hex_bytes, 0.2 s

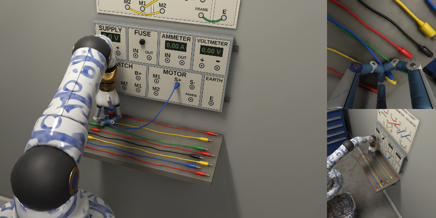R -186 629 1038, -2 100 -2, -98 -1 22, 0, tips 0 0 131, 9 6 131, -10 6 130. Base. Camera 1456, 2 47 88, 100 -5 0

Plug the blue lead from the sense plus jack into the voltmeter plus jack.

8A16E470A7F8794901FEE8007DD82082781981B7D981A81C800800800
